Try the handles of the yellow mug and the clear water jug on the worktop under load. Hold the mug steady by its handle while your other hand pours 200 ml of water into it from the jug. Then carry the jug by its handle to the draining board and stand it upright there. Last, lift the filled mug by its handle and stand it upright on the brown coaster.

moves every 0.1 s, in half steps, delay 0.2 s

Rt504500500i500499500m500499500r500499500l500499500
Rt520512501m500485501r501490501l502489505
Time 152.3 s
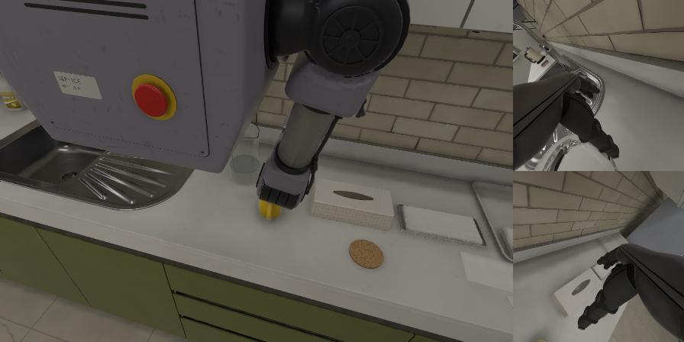C540 R554591429498600505599501517096t515488623i526605624m505606625r484606622l460602603e516598362 L470660497502600503582500443096t515512623i526395624m505394625r484394622l460398603e448581415

Rt521522501i499486503m500482501r502482503l503486506
Rt520539501i498482504m500485502r502482502l503485505
Rt517541495i498482503m500482498r502482501l503485504
Rt512543487i498482501m500482497r502482499l503485503
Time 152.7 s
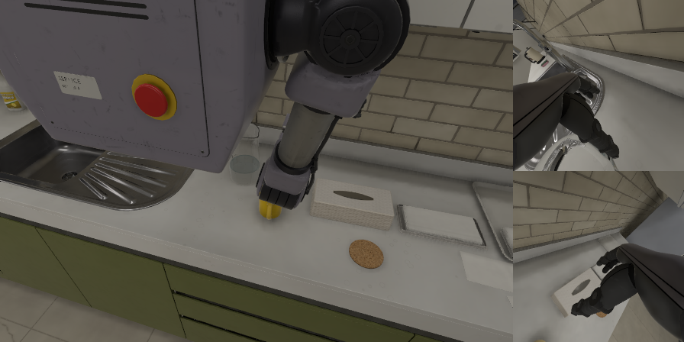C540 R554591429498600505599501517085t531498625i526602625m505594626r485597623l462593607e516598362 L470660497502600503582500443096t515512623i526395624m505394625r484394622l460398603e448581415

Rt507542481i498482500m500483497r502482498l503485501
Rt501538476i498482499m500483495r501483497l503485500
Rt496532473i498482497m500484494r501483495l503485499
Rt494522476i498482496m500484493r501484494l503485498
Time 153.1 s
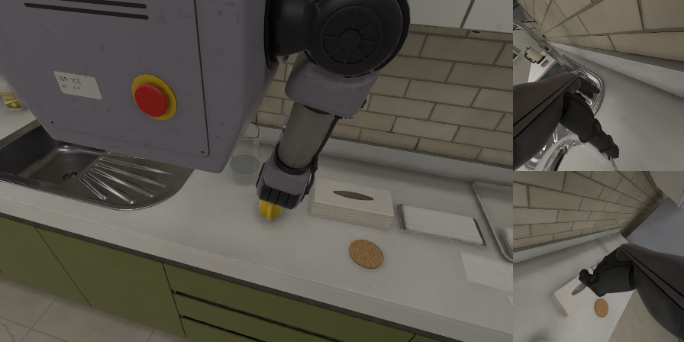C540 R554591429498600505599501517003t549555611i523574628m505572624r487571623l467572611e516598362 L470660497502600503582500443096t515512623i526395624m505394625r484394622l460398603e448581415

Rt497513484i499483495m500486492r501484493l503485497
Rt500506492i499485494m500486491r501485492l503486496
Rt503503496i499490495m500487490r501486491l503486495
Rt503501497i499493496m500488491r501487490l503487494
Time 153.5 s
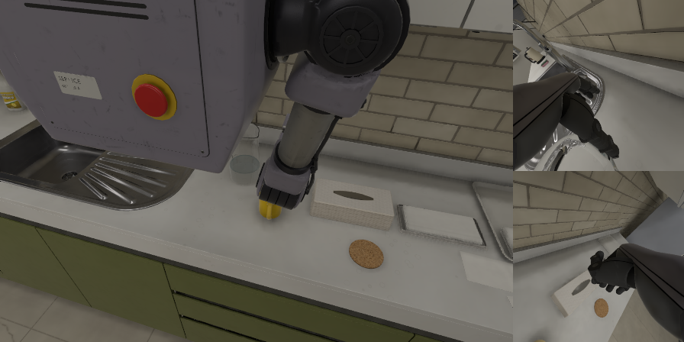C540 R554591429498600505599501517000t545582586i521555624m505554616r489553617l470556609e516598362 L470660497502600503582500443096t515512623i526395624m505394625r484394622l460398603e448581415

R502502499502500499500i500495496m500491493r501488489l503487493 L499496507
R506504499503500497500i500496496m500495496r501489489l502488492 L495490518
R511508500506502493500i500497496r501490488l502491493 L488480527
R514512502509502490500i500497496r501491487l501494494 L481472530
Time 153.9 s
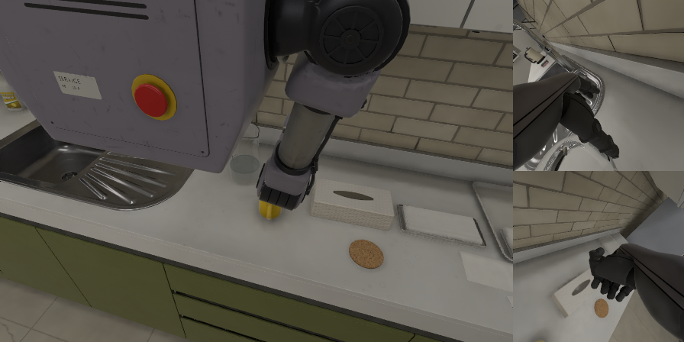C540 R554592429498600506599501517000t548585581i520542618m505538604r490534603l474537601e516598361 L470659497502600503582500443096t515512623i526395624m505394625r484394622l460398603e448581415

R516516502512502488500i500497496r500493488l501497495 L469462529
R521518502514502487500i500497496r500496491l500498496 L459452527
R523518503518502486500i500497496r500499493l500498496 L442446512502500499500
R524518505521502484500i500497496r500500494l500498496 L428442495506500499500
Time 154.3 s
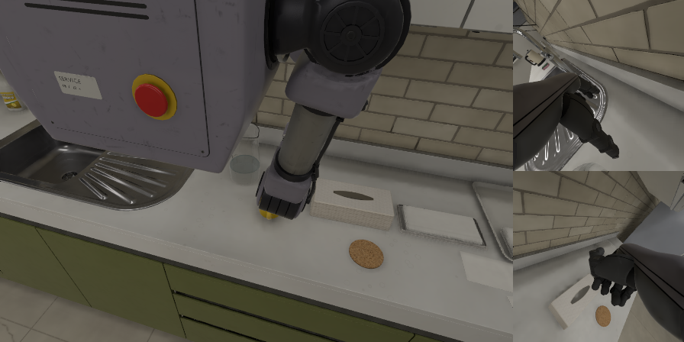C540 R557594430506599513599492515000t548585581i520538612m505537603r491523587l476529593e516599356 L465652504502600503582500443096t515512623i526395624m505394625r484394622l460398603e445580418

R520520506525500482500i500498496r500501495l500498496 L425466487519500498500
R517518508528498483500i500498496r500501495l500499496 L439502496539498494500
R516514511529498487500i500499496r500502495l500499496 L456524504552498488500
R512512512531498491500i500499496r500502495l500499496 L466522506556502484500
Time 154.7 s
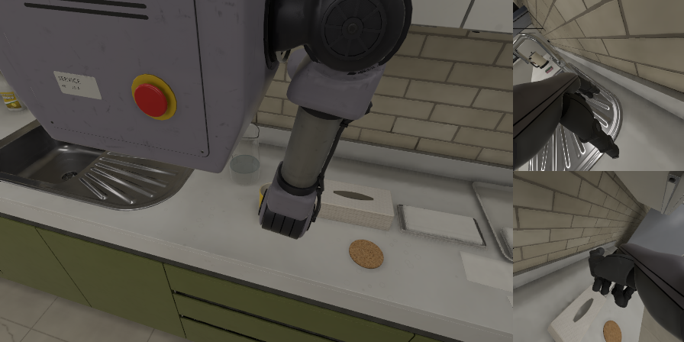C540 R562597431515595526597481512000t548585581i520535608m505537603r491523580l476527589e517601346 L453643504503600509582503443096t515512623i526395624m505394625r484394622l460398603e435589410

R508512514532496493500r500502495l500499496 L476506504556506482500
R503510516531496495500r500502495l500499496 L483494501555508480500
R503508516531496495500r500502495l500500496 L492482497553512477500
R501508517530494500500r500502496l500500496 L498472496550516476500
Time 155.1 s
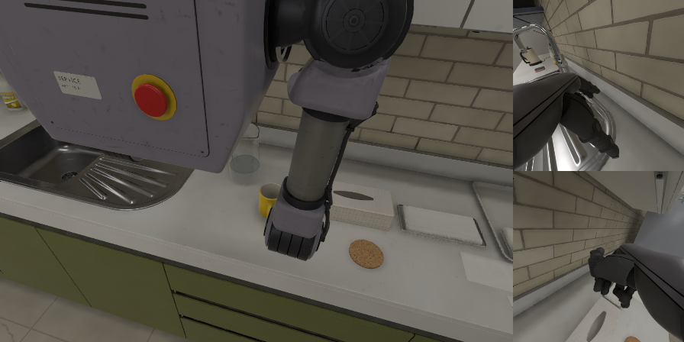C540 R565600435522586546595471509000t548585581i520534603m505537603r490525574l476525584e519602335 L445646506513588545582516446096t515512623i526395624m505394625r484394622l460398603e426597395

R499510518531494502500r500503496l500500496 L505462491549520472500
R499506518531494502500r500503496l500500496 L514456487546522471500
R497506519530492504500r500503496l500500496 L518448486543526468500
R497506519529492507500r500503496l500500496 L525444482538532468500
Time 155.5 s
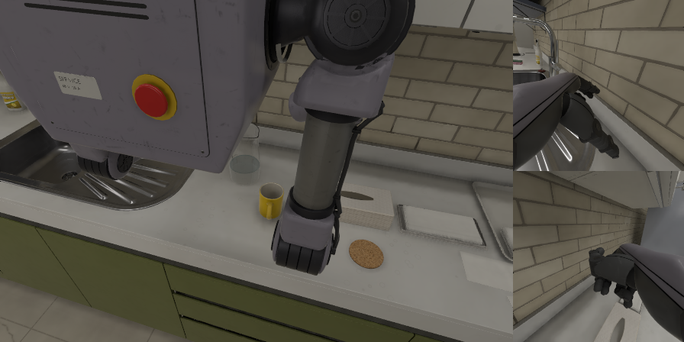C540 R565601440520572566595469505000t548585581i520534602m505537603r490529567l476525578e522602328 L446638506536559572579522443096t515512623i526395624m505394625r484394622l460398603e418600384

R500506520528494509500r500503496l500501496 L529440481534534468500
R498506521529494511500r500503497l500501496 L532438479531538467500
R503506521529492511500r500504497l500501496 L535438476526542469500
R503506521528492514500r500504497l500501496 L539436474522544471500
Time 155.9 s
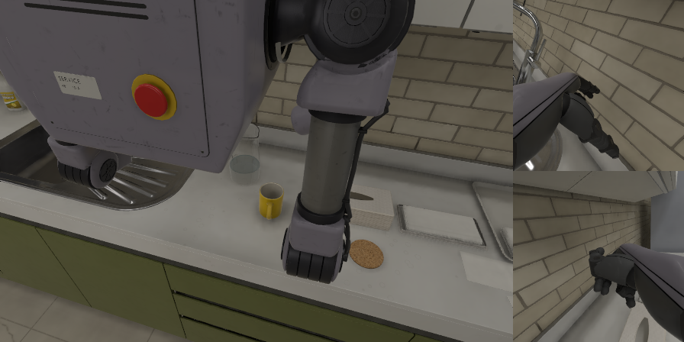C540 R564602444513558581596473504000t548585581i520534602m505537603r489533562l476525573e526601324 L452625502563528573570521432096t515512623i526395624m505394625r484394622l460398603e411601377

R504504518523494512500l500501496 L532444477517540475500e483498501
R504502514517496510500l500501496 L523458483509532481500e505502496
R505502511512496508500l500502496 L518468490505524487500e504500500
R504502509510498507500l500502496 L518472490503520488500e492498508
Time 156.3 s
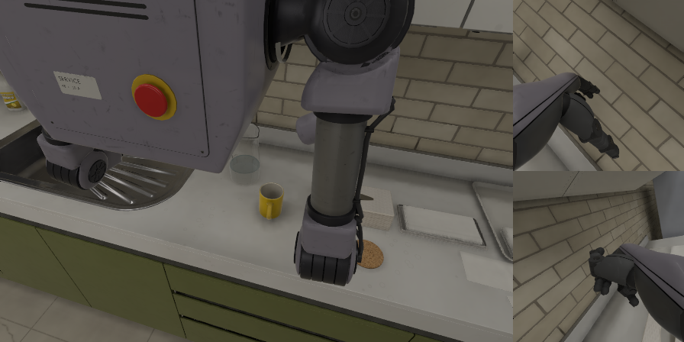C540 R564602449504543590598481504000t548585581i520534602m505537603r489537559l475527568e531601323 L460612497584505553551520417096t515512623i526395624m505394625r484394622l460398603e406601376

R502502510511498506500l500502497 L516472491504522489500e484496514
R506502513515496509500l499502496 L519460489503532488500
R511504519519496513500l499502497 L527444488500544485500
R514502522520496515500l499502497 L529436492495552485500
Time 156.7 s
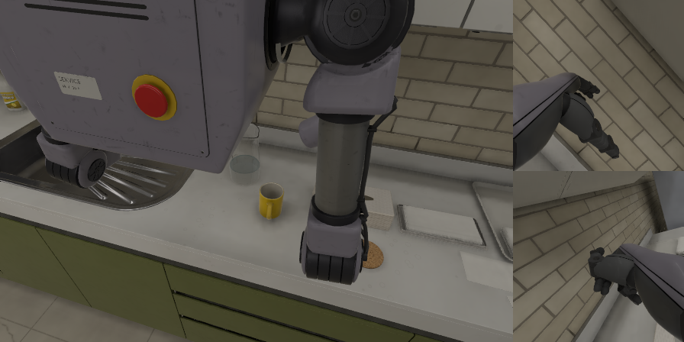C540 R565603451500535594599485505000t548585581i520534602m505537603r489537559l475529563e534601323 L464606494592496539538519410096t515512623i526395624m505394625r484394622l460398603e405601377

R513502520517496514500l499503497 L523434498491556489500
R514502516514496511500l499503497 L516436511487550495500
R513500514511498510500l499503497 L509438520485544500500
R511500510508498509500l499503497 L503448523486532504500
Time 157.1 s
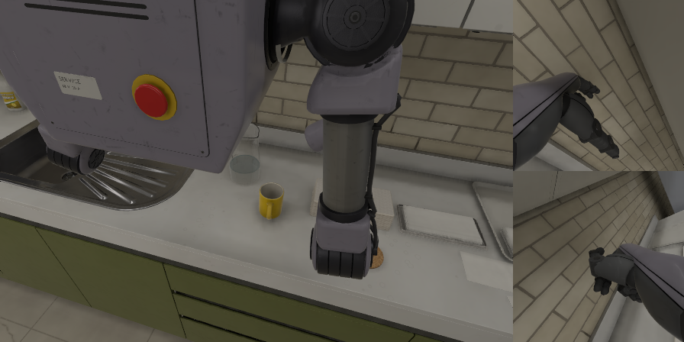C540 R567603455495523597600494506000t548585581i520534602m505537603r489537559l474532559e538601325 L470594491599488507509513401096t515512623i526395624m505394625r484394622l460398603e402598386

R508500508507498506500 L499460522489520505500
R505502502 L499478513493510503500
hold
hold
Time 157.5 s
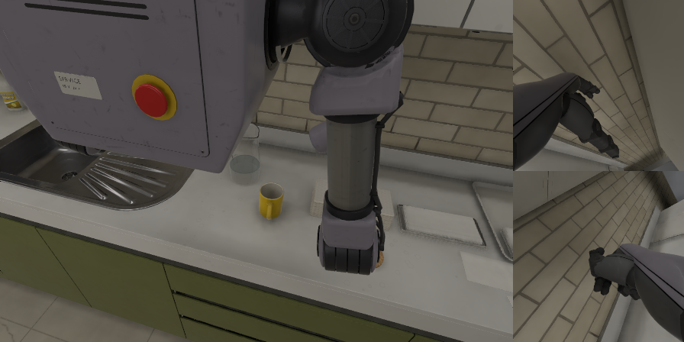C540 R569603457492516598600500508000t548585581i520534602m505537603r489537559l473536555e541600327 L471582495598489484484503401096t515512623i526395624m505394625r484394622l460398603e400594398

hold
hold
B497503498
B492511492
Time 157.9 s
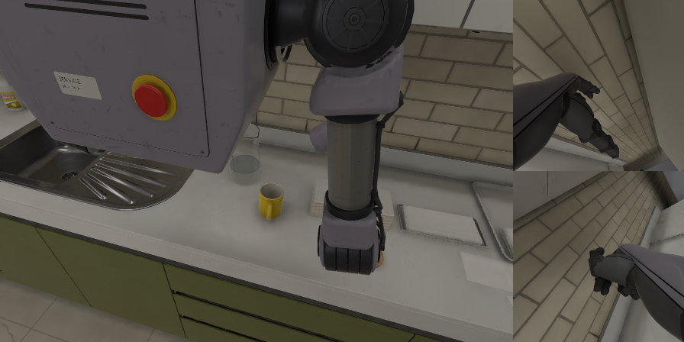C540 R569602458492516598600500508000t548585581i520534602m505537603r489537559l473536555e542600327 L471582495598489483483502401096t515512623i526395624m505394625r484394622l460398603e400594399

B485521485
B478530479
B472538474
B467545469
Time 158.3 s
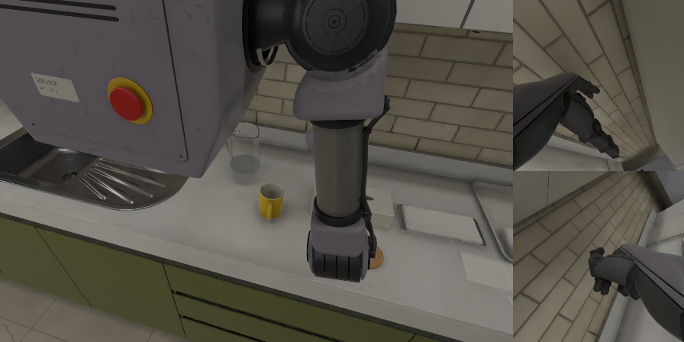C540 R566602452495516599600500505000t548585581i520534602m505537603r489537559l473536555e536600324 L469582493597489480480502402096t515512623i526395624m505394625r484394622l460398603e397594399

B464550466
R498500501 B461554463
B460556461
B461555462
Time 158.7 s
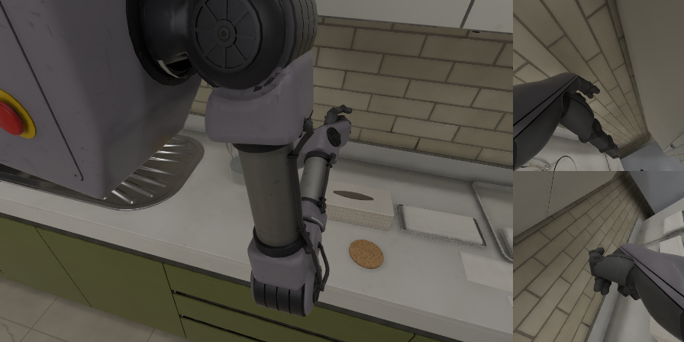C540 R554602435504516599600500496000t548585581i520534602m505537603r489537559l473536555e514600311 L460582484595489471472502404096t515512623i526395624m505394625r484394622l460398603e381594398

B462554463
B464550466
B468544469
B473537473
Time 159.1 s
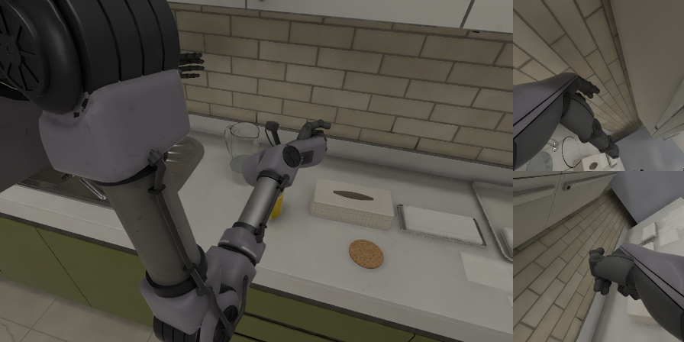C540 R536602416515516598599500485000t548585581i520534602m505537603r489537559l473536555e483600297 L449582475591489461461502408096t515512623i526395624m505394625r484394622l460398603e361594398

B478531478
B483522485
B491512492
hold
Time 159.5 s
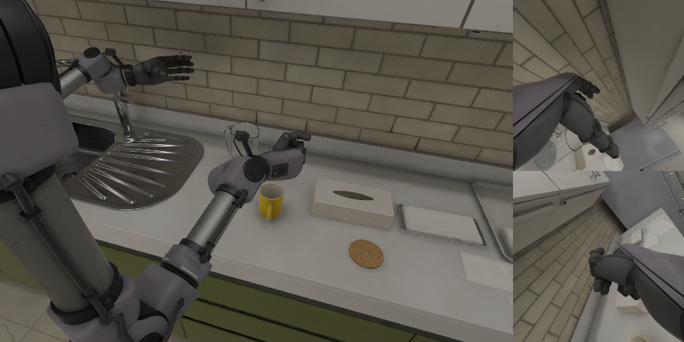C540 R524603405522516596598500478000t548585581i520534602m505537603r489537559l473536555e460600289 L441582470588489455454502411096t515512623i526395624m505394625r484394622l460398603e346594400

hold
hold
hold
hold
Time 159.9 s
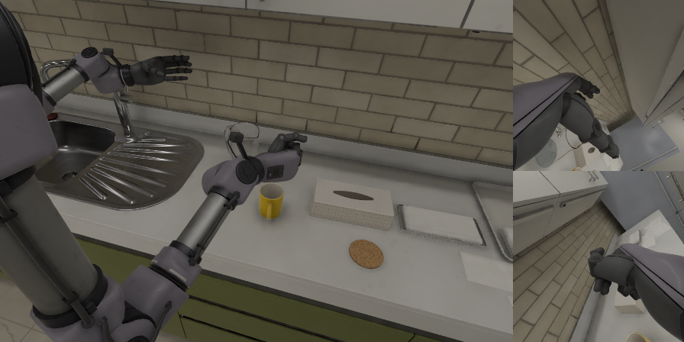C540 R523602404523516596597500477000t548585581i520534602m505537603r489537559l473536555e456600288 L440582470588489454454502411096t515512623i526395624m505394625r484394622l460398603e344594400

hold
R500502500 L500502500
R500508500e500508500 L500508500e500508500
R500516500e500518500 L500516500e500518500
R500526500e500528500 L500526500e500528500
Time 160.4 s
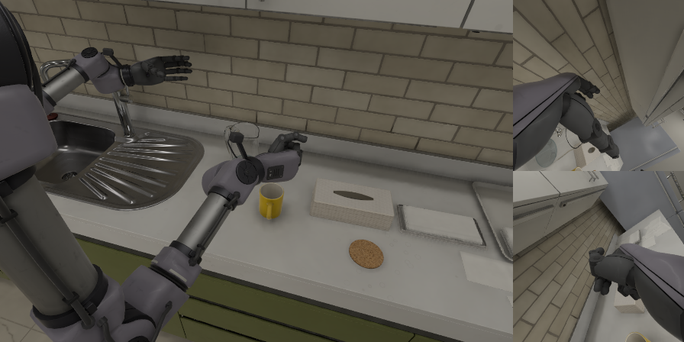C540 R523602404523516596597500477000t548585581i520534602m505537603r489537559l473536555e456600288 L440582470588489454454502411096t515512623i526395624m505394625r484394622l460398603e344594400

R500534500e500536500 L500534500e500536500
R500544500e500542500 L500544500e500542500
R500550500e497544500 L500550500e500544500
R500556500e496544501 L500556500e501544499
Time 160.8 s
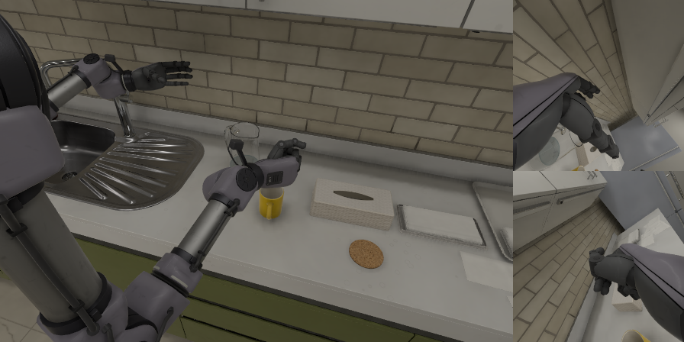C540 R522608404523516596597500477000t548585581i520534602m505537603r489537559l473536555e456606288 L440587470588489454454502411096t515512623i526395624m505394625r484394622l460398603e344599400

R500550500e497544500 L500550500e500542500
R500544500e500542500 L500542500e500542500
R500542500e500544500 L500542500e500544500
R500542500e500542500 L500544500e500542500
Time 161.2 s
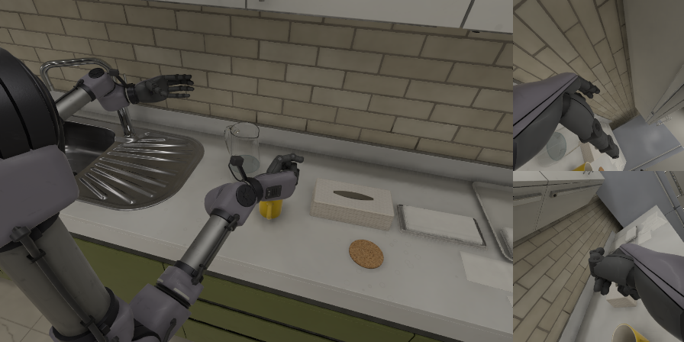C540 R522618404523516596597500477000t548585581i520534602m505537603r489537559l473536555e455615288 L440598470588489454454502411096t515512623i526395624m505394625r484394622l460398603e344608400

R500540500e500542500 L500542500e500542500
R500542500e500542500 L500542500e500542500
R500542500e500544500 L500542500e500544500
R500546500e500544500 L500544500e500544500
